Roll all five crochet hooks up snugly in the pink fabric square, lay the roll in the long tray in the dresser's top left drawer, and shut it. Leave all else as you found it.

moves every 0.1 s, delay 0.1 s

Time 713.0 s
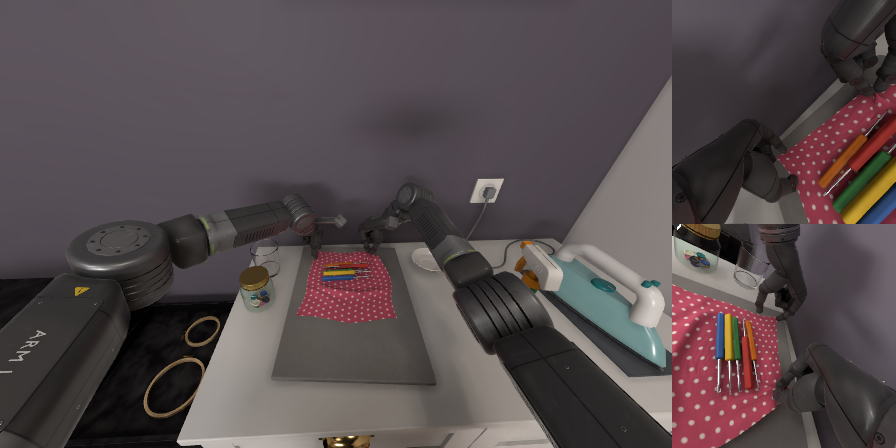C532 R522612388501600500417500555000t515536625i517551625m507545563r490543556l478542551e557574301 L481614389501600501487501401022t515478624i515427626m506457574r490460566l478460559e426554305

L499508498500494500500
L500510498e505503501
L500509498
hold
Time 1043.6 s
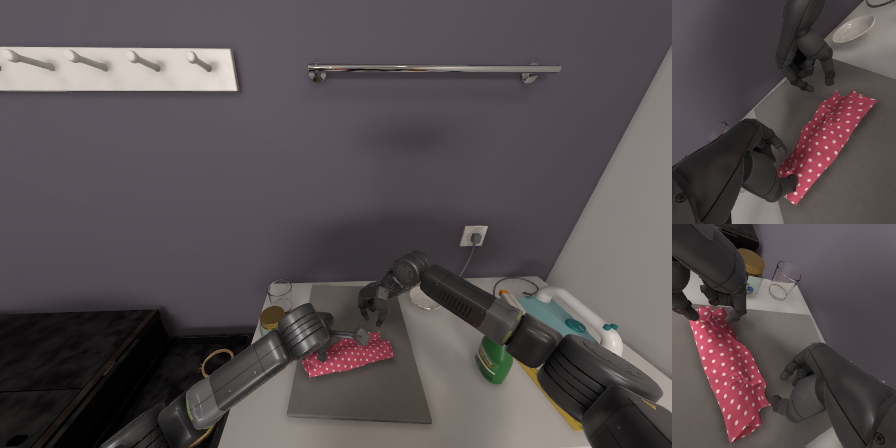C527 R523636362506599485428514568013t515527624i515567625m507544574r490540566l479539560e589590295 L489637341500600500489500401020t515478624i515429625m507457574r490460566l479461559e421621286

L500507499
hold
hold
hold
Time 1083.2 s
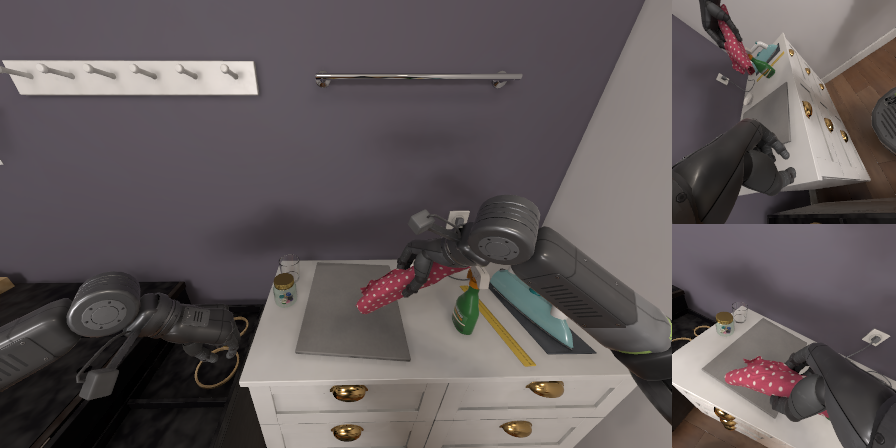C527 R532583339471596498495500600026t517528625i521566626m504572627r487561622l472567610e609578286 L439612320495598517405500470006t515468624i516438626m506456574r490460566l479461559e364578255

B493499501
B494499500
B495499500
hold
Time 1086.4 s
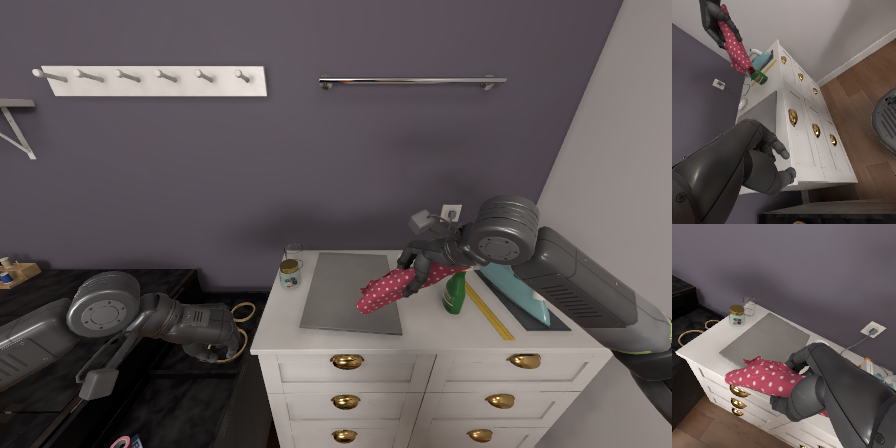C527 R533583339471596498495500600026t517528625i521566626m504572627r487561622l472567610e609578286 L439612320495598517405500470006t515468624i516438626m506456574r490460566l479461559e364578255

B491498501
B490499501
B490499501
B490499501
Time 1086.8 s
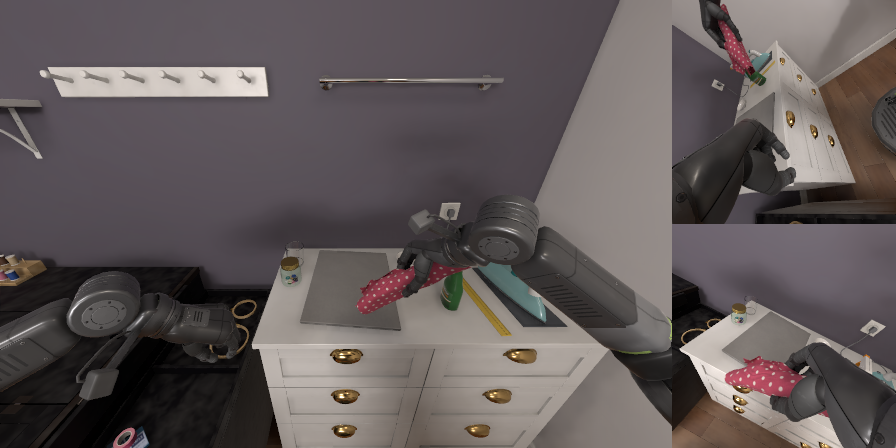C527 R533583339471596498495500600026t517528625i521566626m504572627r487561622l472567610e609578285 L439612320495598517405500470006t515468624i516438626m506456574r490460566l479461559e364578255

B491499501
B492499501
B493499500
B495499500
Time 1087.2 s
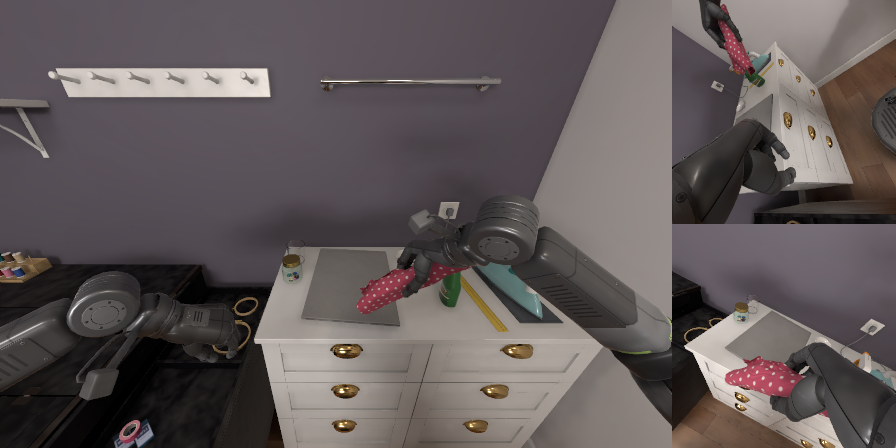C527 R533583339471596498495500600026t517528625i521566626m504572627r487561622l472567610e609578286 L439612320495598517405500470006t515468624i516438626m506456574r490460566l479461559e364578255

B496499500
hold
B499500500
B499500501
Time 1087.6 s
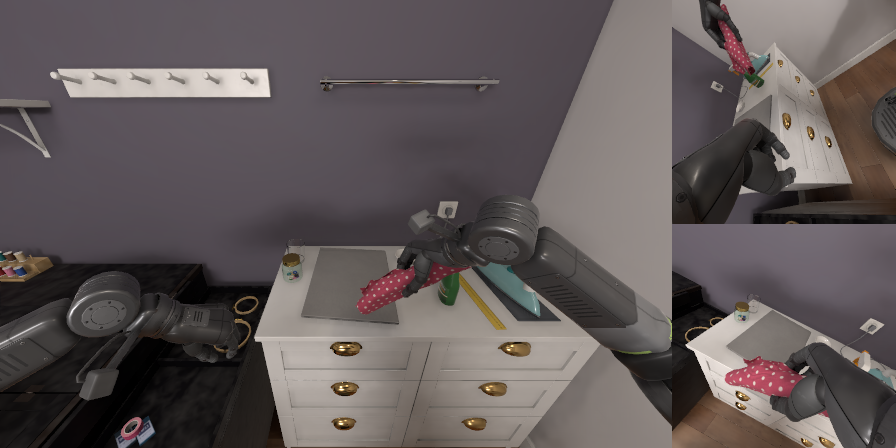C527 R533583339471596498495500600026t517528625i521566626m504572627r487561622l472567610e609578285 L439612320495598517405500470006t515468624i516438626m506456574r490460566l479461559e364578254

B497500501
B496499500
B495499500
B493499501
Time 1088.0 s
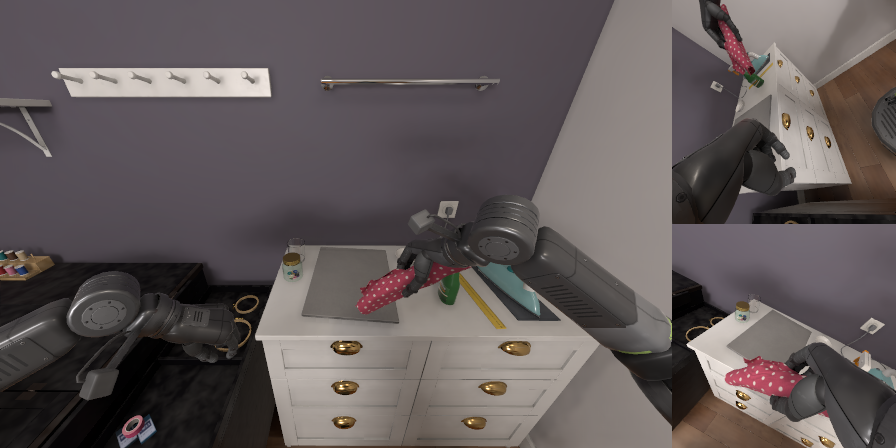C527 R533583339471596498495500600026t517528625i521566626m504572627r487561622l472567610e609578285 L439612320495598517405500470006t515468624i516438626m506456574r490460566l479461559e364578254

B492499501
B491499501
B490499501
B490498501
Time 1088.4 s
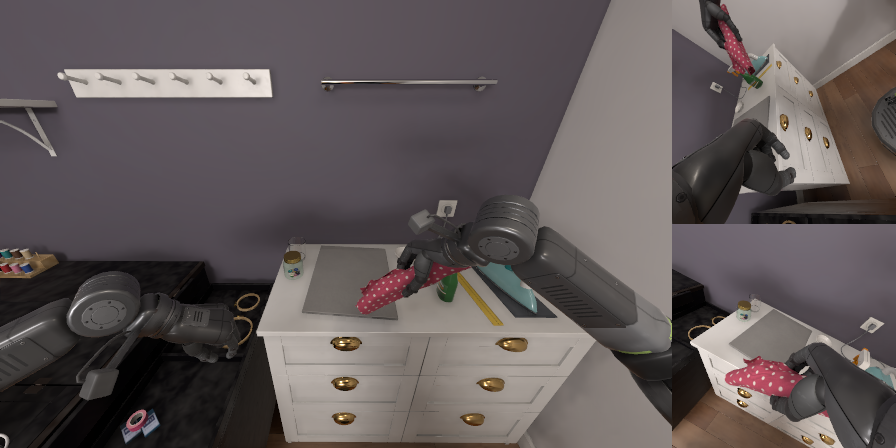C527 R533583339471596498495500600026t517528625i521566626m504572627r487561622l472567610e609578285 L439612320495598517405500470006t515468624i516438626m506456574r490460566l479461559e364578255

B490498501
B490499501
B490499500
B492499500
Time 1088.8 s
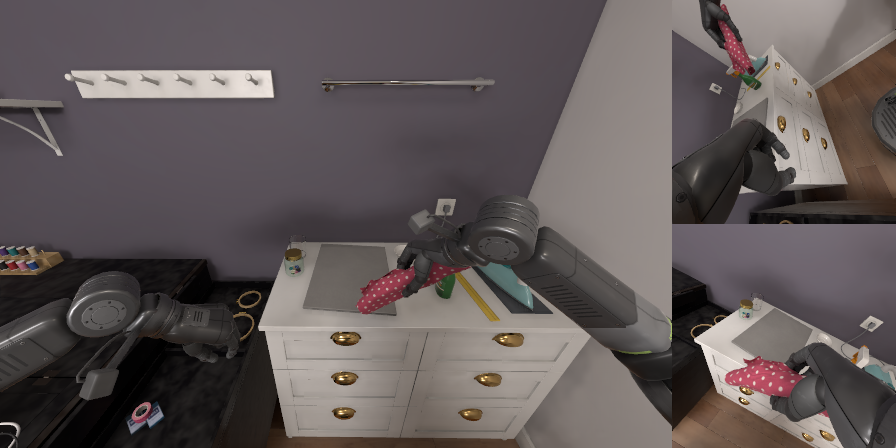C527 R532583339471596498495500600026t517528625i521566626m504572627r487561622l472567610e609578286 L439612320495598517405500470006t515468624i516438626m506456574r490460566l479461559e364578255

B493499501
B493499501
B494499501
B496499500
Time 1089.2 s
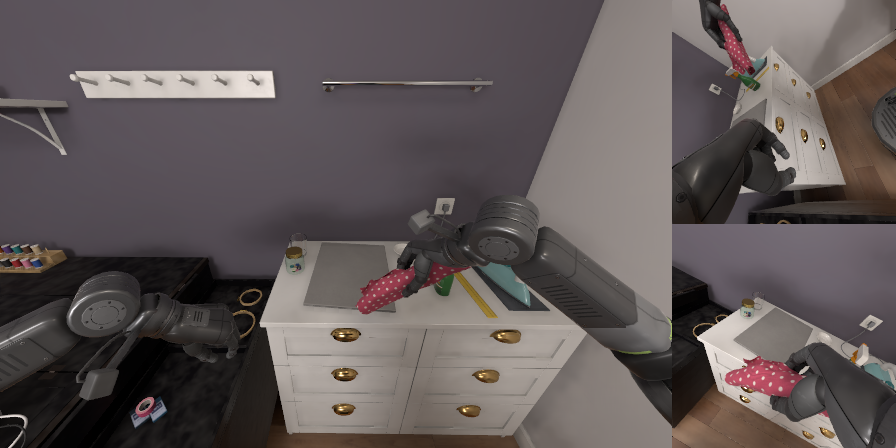C527 R533583339471596498495500600026t517528625i521566626m504572627r487561622l472567610e609578285 L439612320495598517405500470006t515468624i516438626m506456574r490460566l479461559e364578254

hold
hold
B499500500
B497500501
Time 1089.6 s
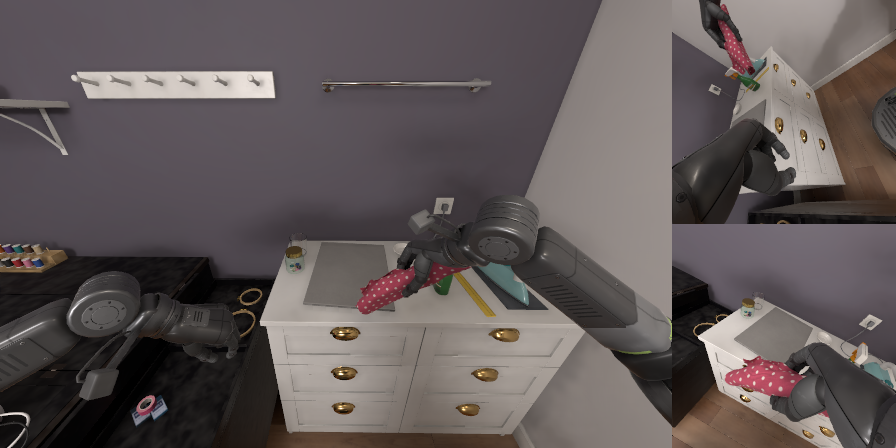C527 R533583339471596498495500600026t517528625i521566626m504572627r487561622l472567610e609578285 L439612320495598517405500470006t515468624i516438626m506456574r490460566l479461559e364578254

B495500501
B494499501
B493499500
B492499500
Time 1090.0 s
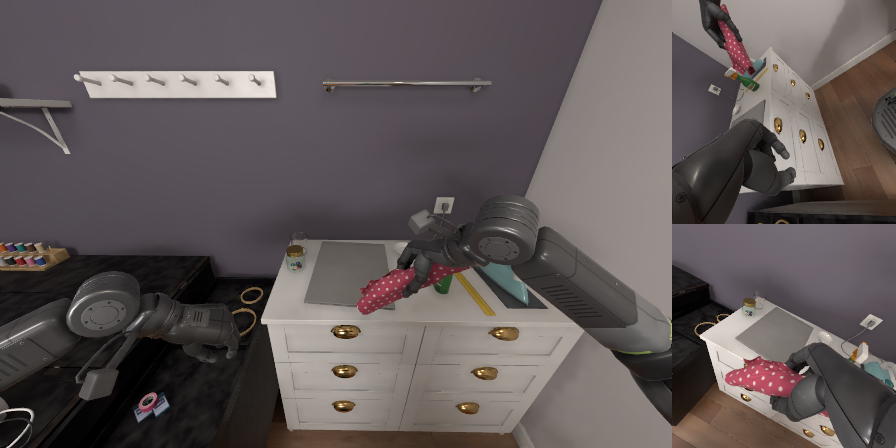C527 R533583339471596498495500600026t517528625i521566626m504572627r487561622l472567610e609578285 L439612320495598517405500470006t515468624i516438626m506456574r490460566l479461559e364578254

B491499501
B490498501
B490498501
B490499501
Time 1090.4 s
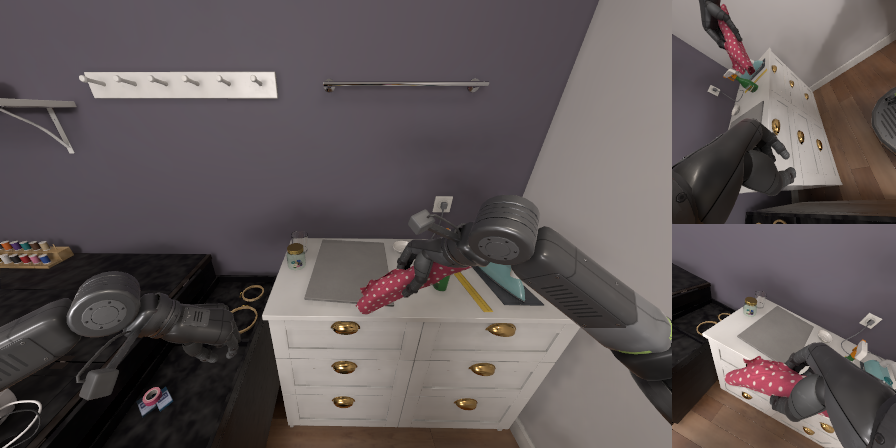C527 R533583339471596498495500600026t517528625i521566626m504572627r487561622l472567610e609578285 L439612320495598517405500470006t515468624i516438626m506456574r490460566l479461559e364578255

B491499501
B491499501
B491499501
B492499501
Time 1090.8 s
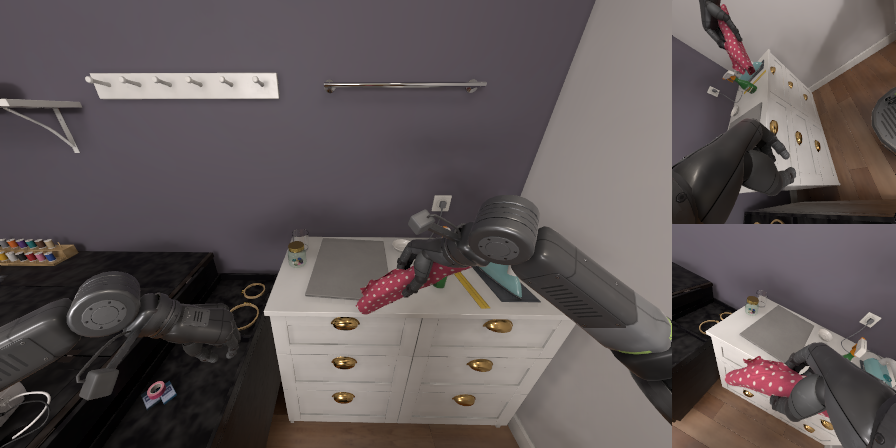C527 R533583339471596498495500600026t517528625i521566626m504572627r487561622l472567610e609578285 L439612320495598517405500470006t515468624i516438626m506456574r490460566l479461559e364578254

B494499500
B495499500
B496499500
hold
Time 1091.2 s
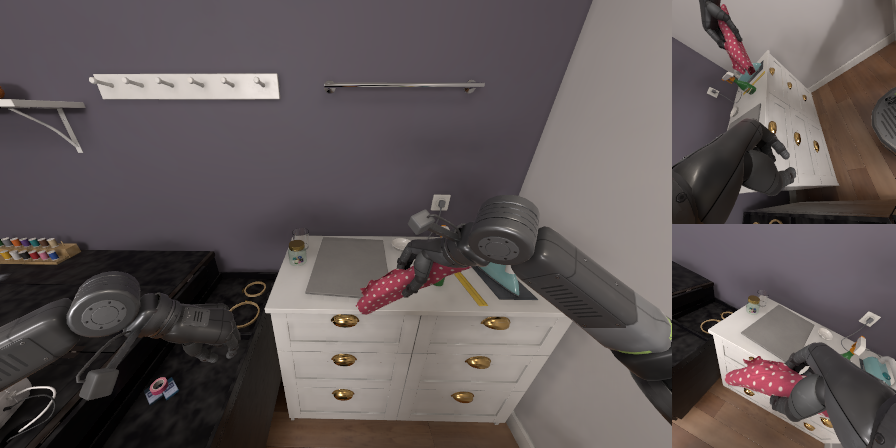C527 R533583339471596498495500600026t517528625i521566626m504572627r487561622l472567610e609578285 L439612320495598517405500470006t515468624i516438626m506456574r490460566l479461559e364578255

hold
B499500500
B497500501
B495500501
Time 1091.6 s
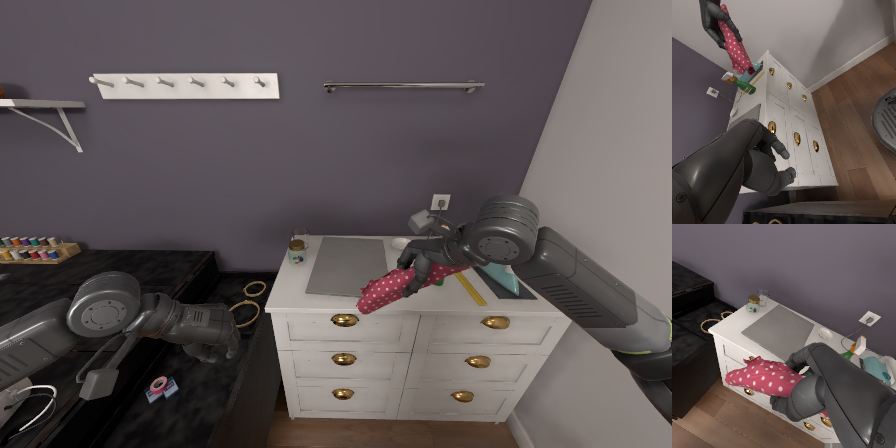C527 R533583339471596498495501600026t517528625i521566626m504572627r487561622l472567610e609578285 L439612320495598517405500470006t515468624i516438626m506456574r490460566l479461559e364578254

B494499500
B493499500
B492499501
B491499501
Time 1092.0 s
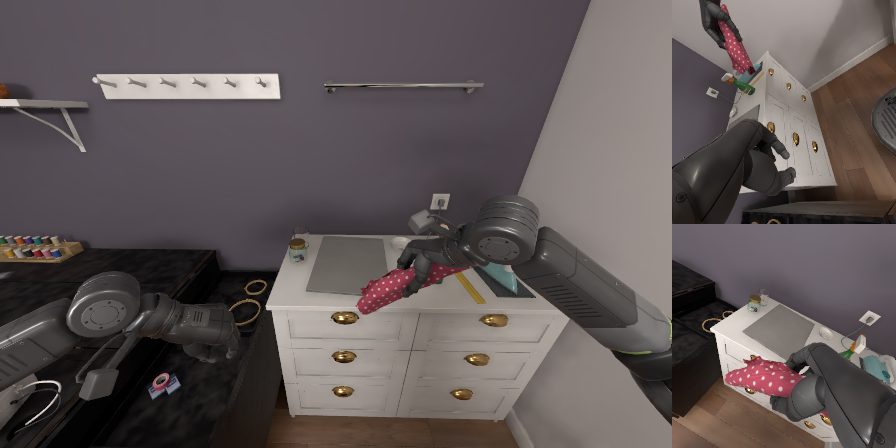C527 R533583339471596498495500600026t517528625i521566626m504572627r487561622l472567610e609578285 L439612320495598517405500470006t515468624i516438626m506456574r490460566l479461559e364578254

B490498501
B490498501
B490499501
B490499501
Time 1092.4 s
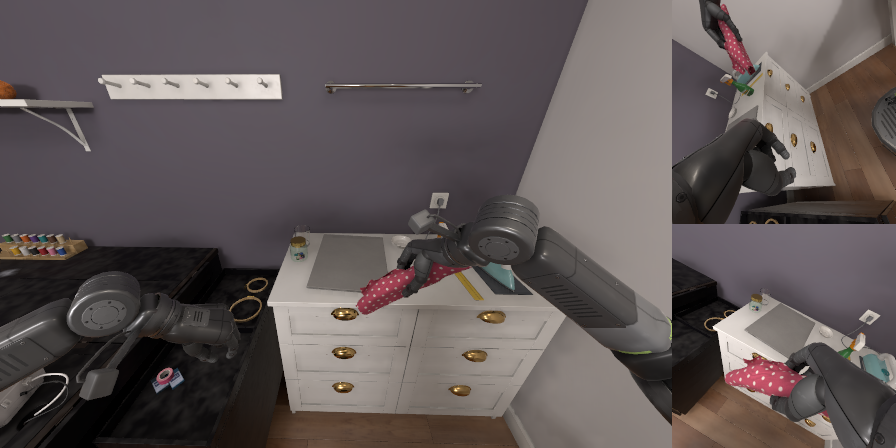C527 R533583339471596498495500600026t517528625i521566626m504572627r487561622l472567610e609578286 L439612320495598517405500470006t515468624i516438626m506456574r490460566l479461559e364578255

B491499501
B492499501
B492499500
B493499500
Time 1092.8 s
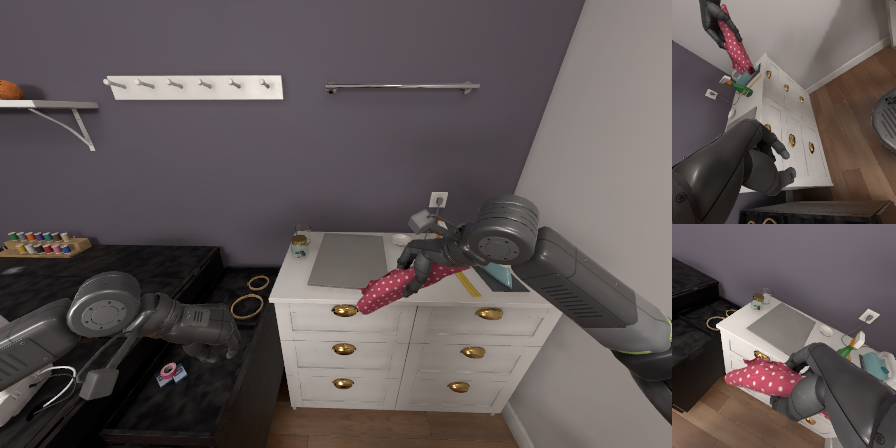C527 R533583339471596498495500600026t517528625i521566626m504572627r487561622l472567610e609578286 L439612320495598517405500470006t515468624i516438626m506456574r490460566l479461559e364578255

B495499501
B497499501
B498499500
hold
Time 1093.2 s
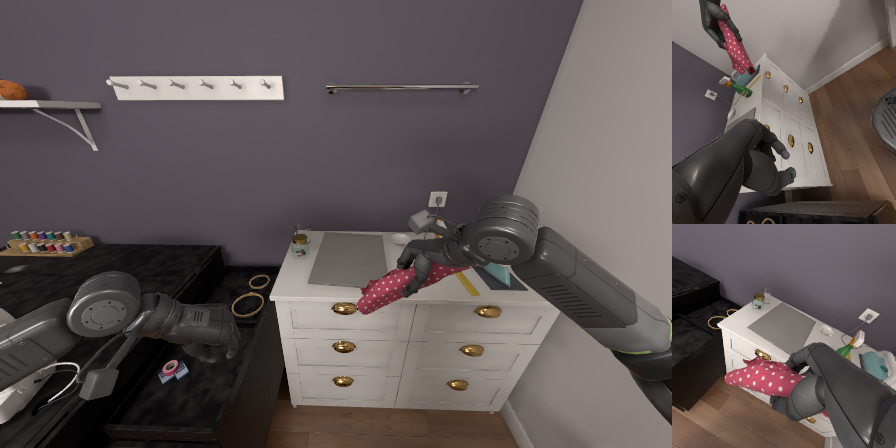C527 R533583339471596498495500600026t517528625i521566626m504572627r487561622l472567610e609578286 L439612320495598517405500470006t515468624i516438626m506456574r490460566l479461559e364578255

B497500500
B494500501
B490499501
B487498501
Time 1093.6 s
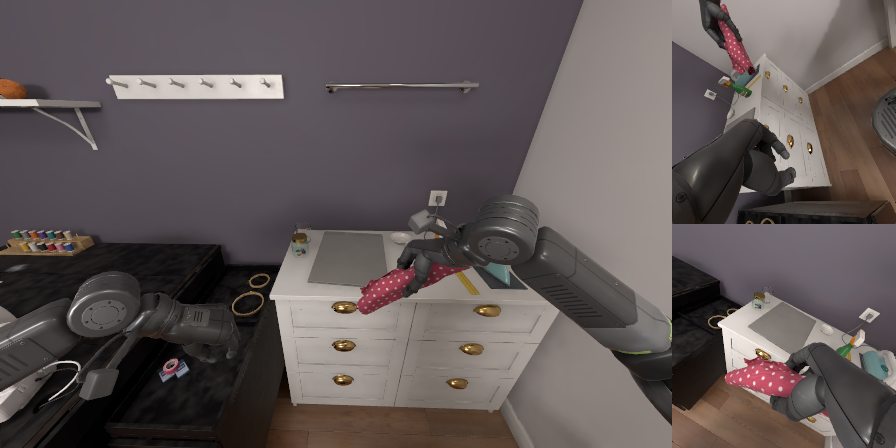C527 R533583339471596498495501600026t517528625i521566626m504572627r487561622l472567610e609578285 L439612320495599516405500470006t515468624i516438626m506456574r490460566l479461559e364578254

B485498501
B485498502
B486498501
B488498501
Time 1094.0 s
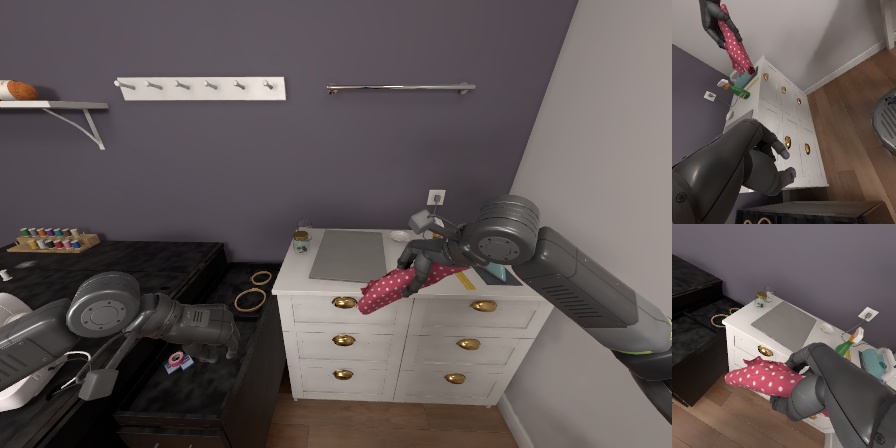C527 R533583339471596498495500600026t517528625i521566626m504572627r487561622l472567610e609578285 L439611320495598517405500470006t515468624i516438626m506456574r490460566l479461559e364578254

B491498501
B494499501
hold
hold
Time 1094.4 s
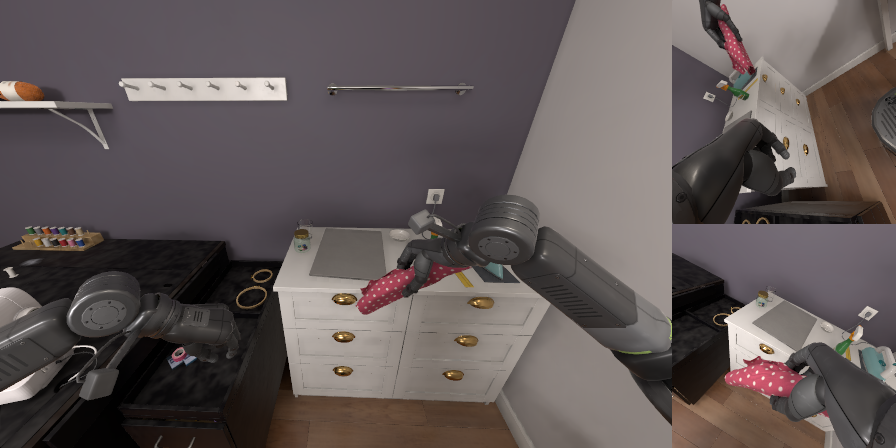C527 R533583339471596498495500600026t517528625i521566626m504572627r487561622l472567610e609578286 L439611320495598517405500470006t515468624i516438626m506456574r490460566l479461559e364578255

hold
hold
hold
hold
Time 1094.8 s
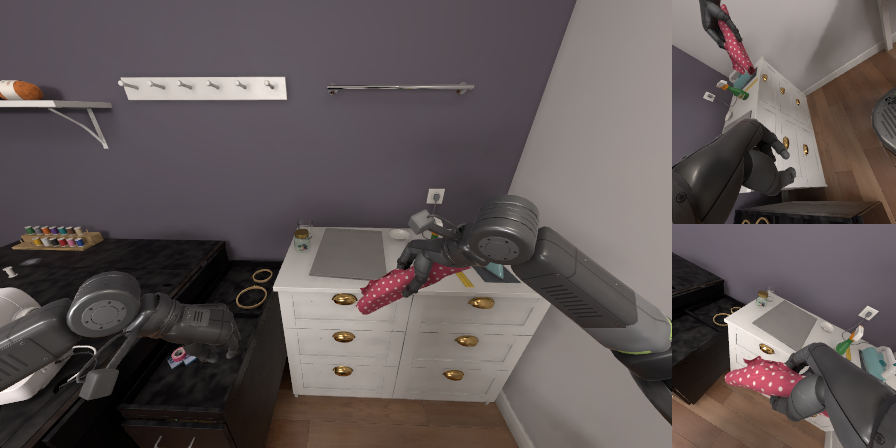C527 R533583339471596498495500600026t517528625i521566626m504572627r487561622l472567610e609578285 L439612320495598517405500470006t515468624i516438626m506456574r490460566l479461559e364578254

hold
R501503499e498507501 L501503499e500506500
R501511500e497517503 L501511500e501514501
R500519500e496526505 L501518500e500522502
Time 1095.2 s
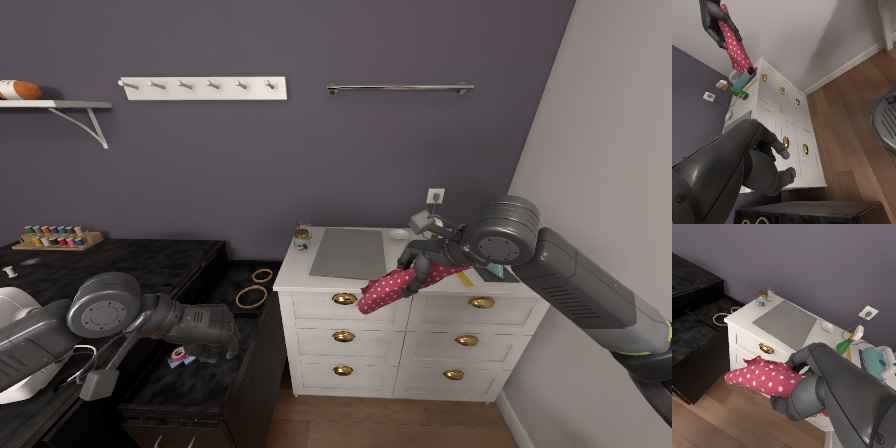C527 R533583339471596498495501600026t517528625i521566626m504572627r487561622l472567610e609578285 L439612320495598517405500470006t515468624i516438626m506456574r490460566l479461559e364578254

R500523501e496531505 L500523500e500526501
R501526500e497531504 L500526500e500525500
R501524500499500500500e498529504 L501525499499500500500e500523501
R501520499e498525505 L501519499e499521502
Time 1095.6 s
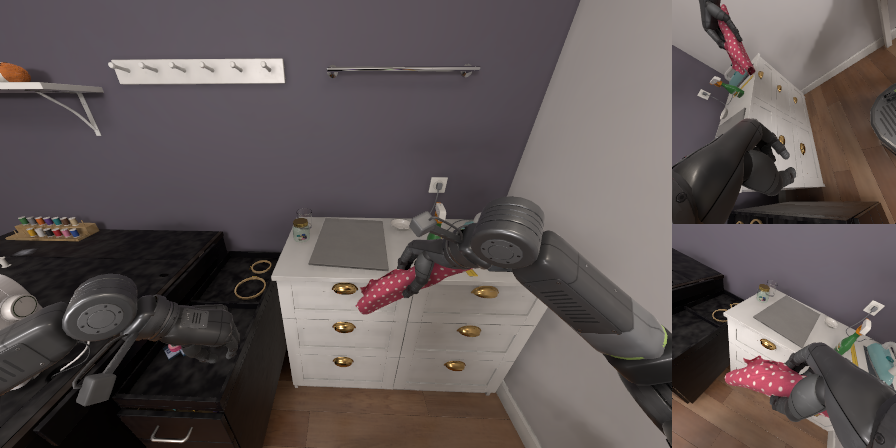C528 R532585336471596498495501600026t517528625i521566626m504572627r487561622l472567610e607581283 L439613317495599516405500470006t515468624i516438626m506456574r490460566l479461559e364578251

R501517499e499523506 L500517500e499519502
R501519499e499525506 L500519500e499520501
R500521500e499526506 L501521499e499521501
R500519500e499525506 L501519499e498519501
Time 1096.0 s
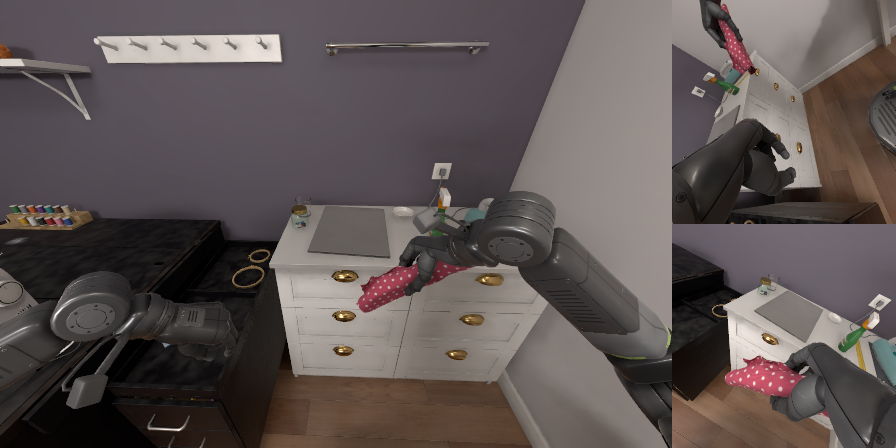C530 R532584331471596497495502600026t517528625i521566626m504572627r487561622l472567610e606582281 L439612312495599516405500470006t515468624i516438626m506456574r490460566l479461559e364577247

R501517499e499524507 L500518499e498518501
R501517498e498525508 L501517499e498518501
R501512498501500500500e497522510 L501513499501500500500e498516502
R500505498e497515509 L500506499e498512501
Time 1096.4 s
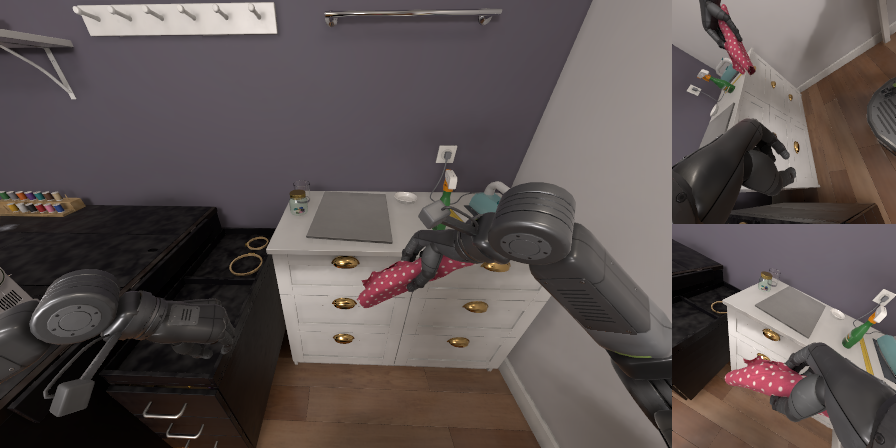C532 R532581326471596497495501600026t517528625i521566626m504572627r487561622l472567610e605583279 L439610307495599516405500470006t515468624i516438626m506456574r490460566l479461559e363575242

L500500498
hold
hold
hold
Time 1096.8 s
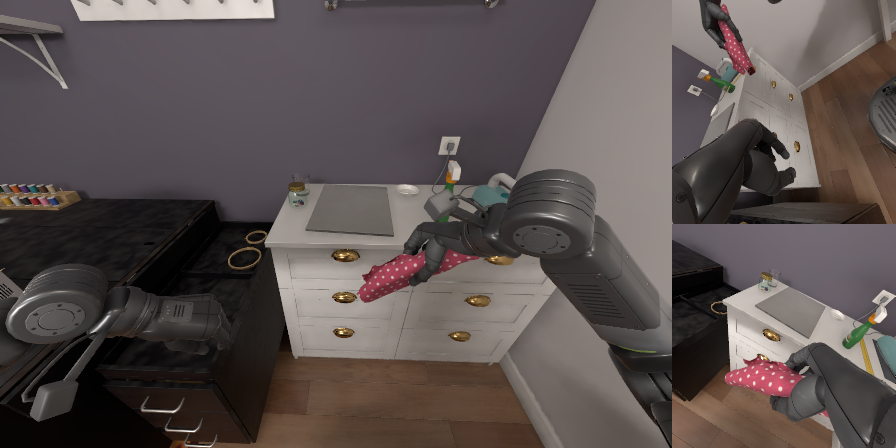C533 R532578324471596498495500600026t517528625i521566626m504572627r487561622l472567610e605583279 L439607305495598517405500470006t515468624i516438626m506456574r490460566l479461559e362574241

R501500500
L501500500
hold
hold
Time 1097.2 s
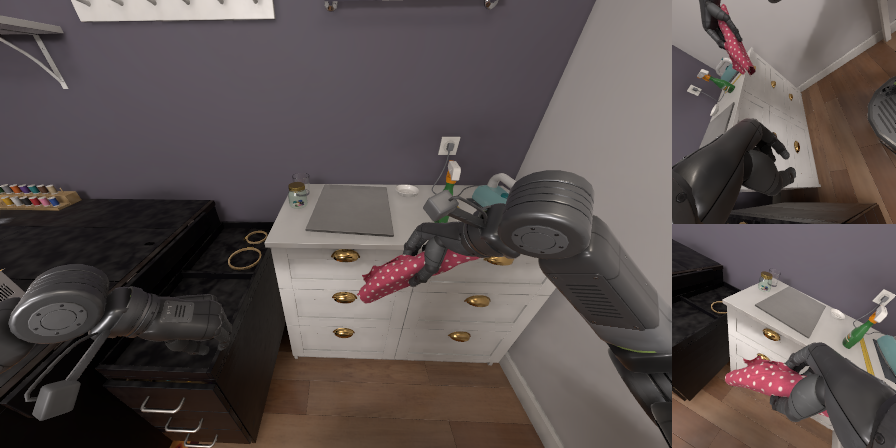C533 R532578324471596498495501600026t517528625i521566626m504572627r487561622l472567610e604583279 L439607305495599516405500470006t515468624i516438626m506456574r490460566l479461559e362574241

R502499499500500504500
R504499499500500507500
R506499499500500510500
R506499499500500512500
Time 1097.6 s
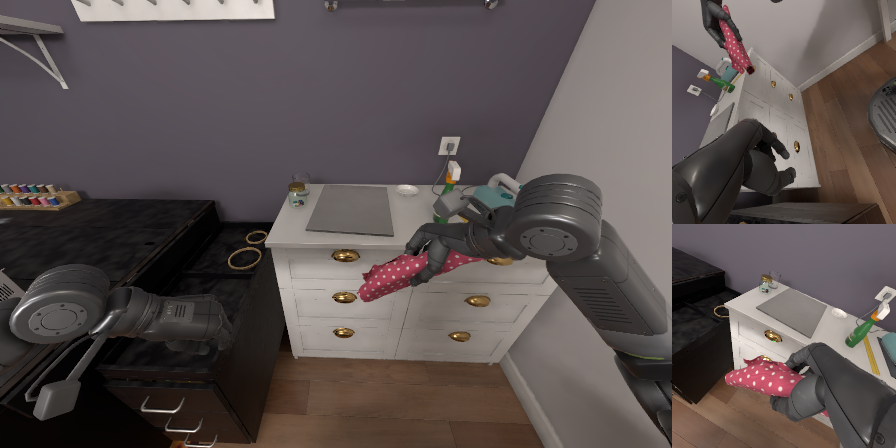C533 R533578324464593498495500600026t517528625i521566626m504572627r487561622l472567610e606584278 L439607305495599516405500470006t515468624i516438626m506456574r490460566l479461559e362575241

R506499499500500514500
R507499499499501515500
R507499499499501515500
R506499499500500513500
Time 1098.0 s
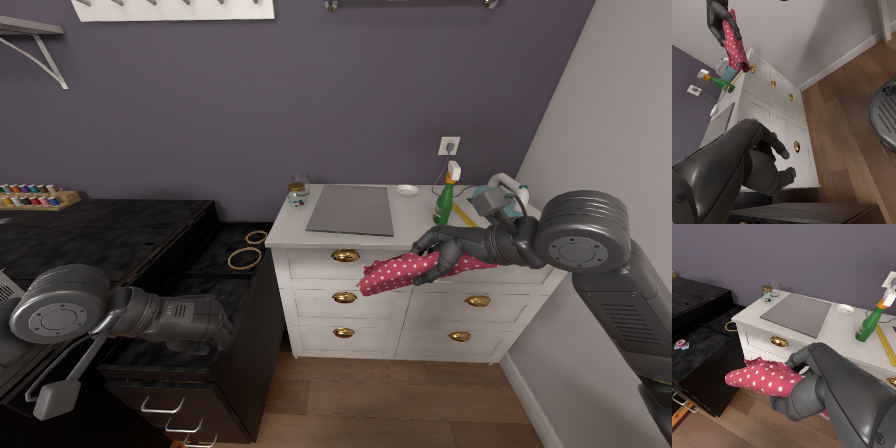C533 R534578324446584497495500600026t517528625i521566626m504572627r487561622l472567610e610591270 L439607305495599516405500470006t515468624i516438626m506456574r490460566l479461559e362575241

R504499499500500511500
R504500499499500510500
R503500499499500508500
R503499499500500505500
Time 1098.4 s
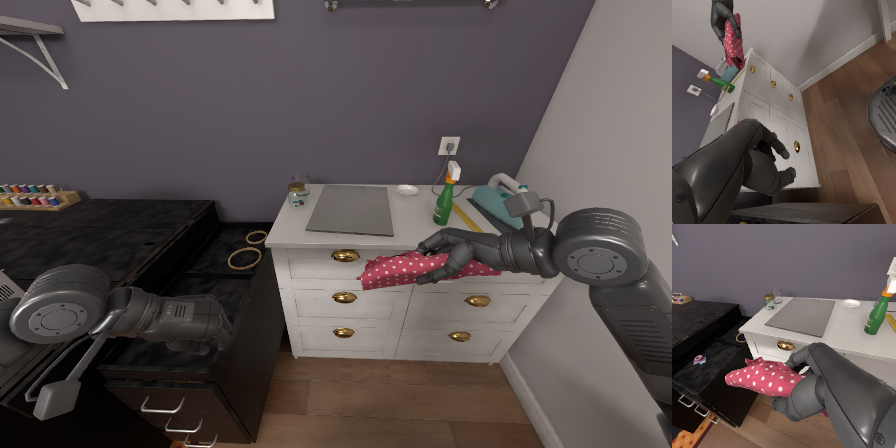C533 R536578324433574497495500600026t517528625i521566626m504572627r487561622l472567610e612596263 L439607305495599516405500470006t515468624i516438626m506456574r490460566l479461559e362575241

R502499499500500503500
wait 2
R500499500
Rm500495499
hold
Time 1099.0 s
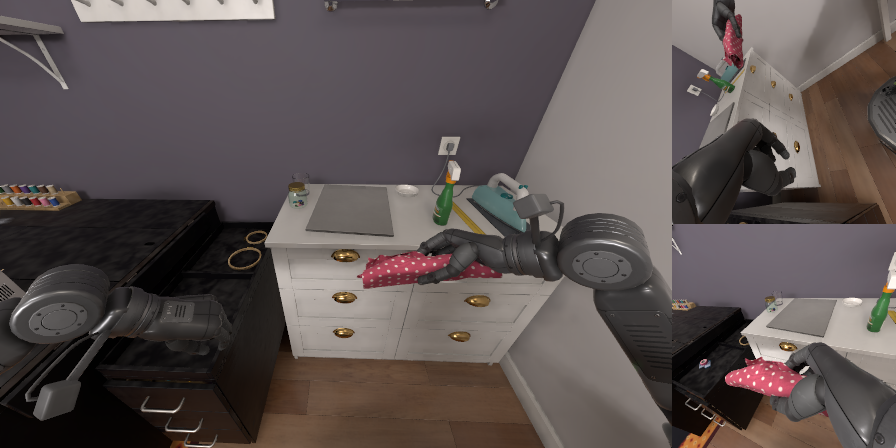C533 R536577324430572497495500600026t517528625i521566626m504572627r487561622l472567610e613598261 L439607305495598516405500470006t515468624i516438626m506456574r490460566l479461559e362575241

Rm500497499
hold
hold
hold
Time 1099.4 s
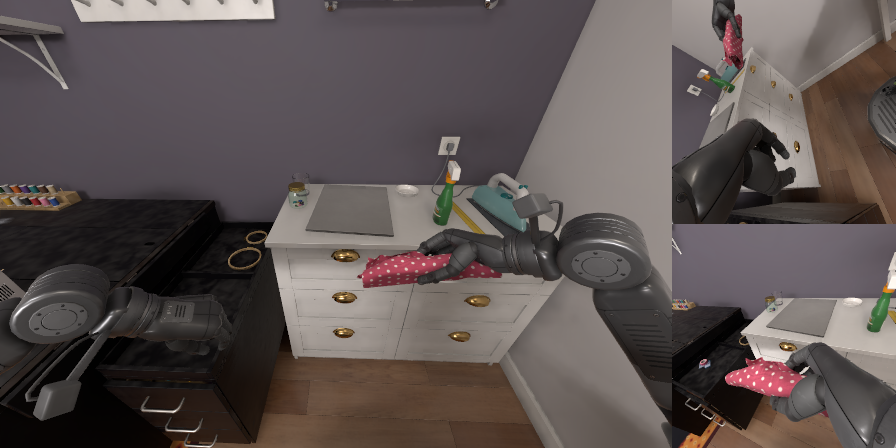C533 R536577324430572497495500600024t517528625i521566626m504568626r487561622l472567610e613598261 L439607305495598516405500470006t515468624i516438626m506456574r490460566l479461559e362575241

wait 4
Lt504498500i499495500m500500501
Lt526488497i499479501m499498517r500501507l500500501
Lt545470485i500448492m498473544r499493532l499500516
Lt544454469i505432477m497421543r494453553l492480540
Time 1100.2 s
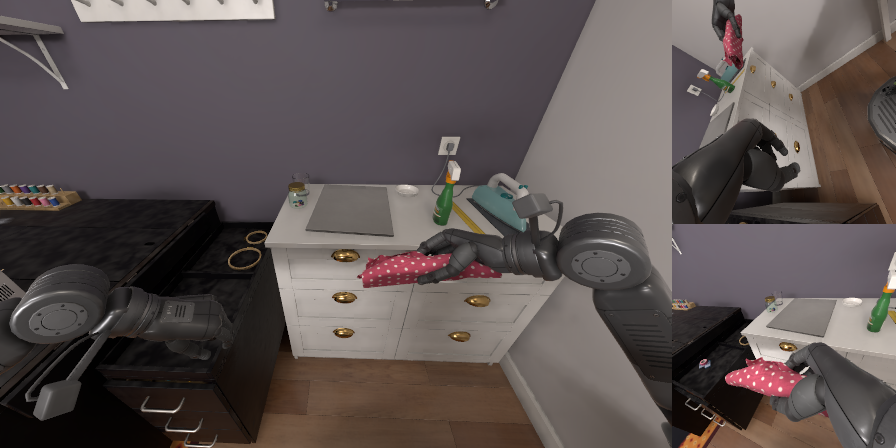C533 R536577324430572497495500600024t517528625i521566626m504568626r487561622l472567610e613598261 L439607305495599516405500470006t533461623i515424627m505456586r490461571l479461561e362575241

Lt520447458i509448475m499402513r494408532l483437537
Lt494456464i509475483m500421481r494410500l480423510
Lt490476479i506491492r497448481
Lt495492492i503499500m501490490r499485489l497480488
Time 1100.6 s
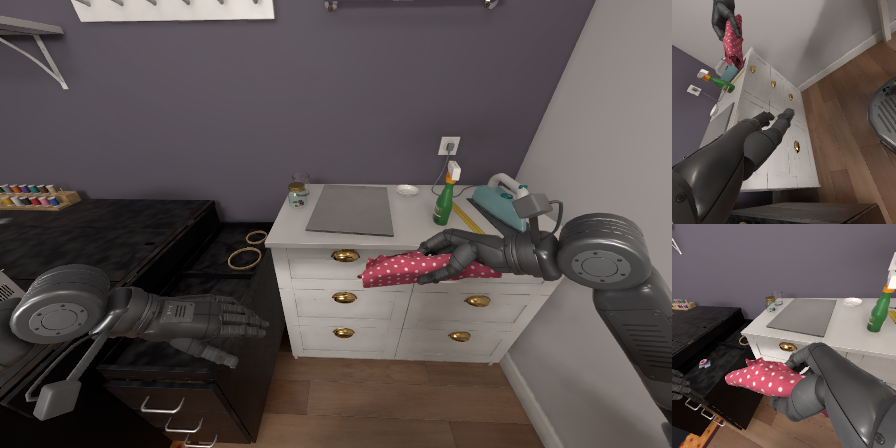C533 R536577324430572497495500600024t517528625i521566626m504568626r487561622l472567610e613598261 L439607305495599516405500470030t562402578i524362603m504352608r483368609l460393598e362575241

Lt500500501i500516509m501508506r500501500
Lt503503503i498540512m501534516r502520510l502507504
Lt503504504i498549503m500555511r503542509l505526508
Lt501503503i498538493m500550500r503550499l508539502
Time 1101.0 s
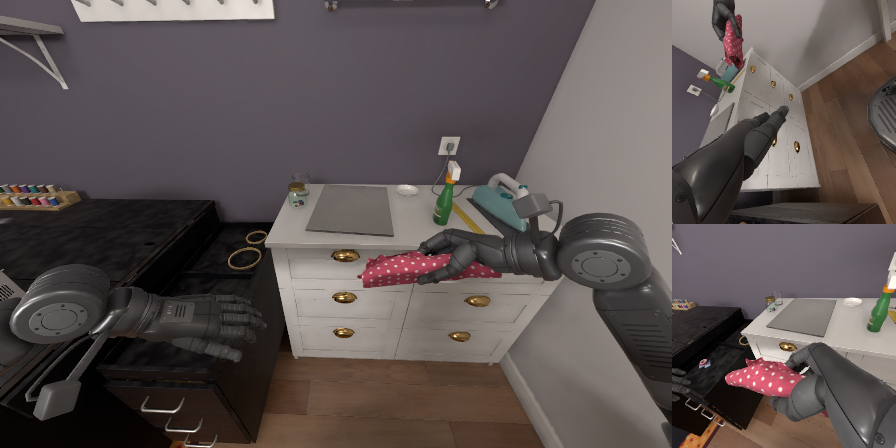C533 R536577324430572497495500600024t517528625i521566626m504568626r487561622l472567610e613598261 L439607305495598516405500470003t561400577i524391614m505372618r484376612l460389595e362575241

Lt502503502i499517494m500529494r502537492l506534496
Lt502502501i500506496l503520492
Li500502498m500506496r500505497
Lt501501500l501503498
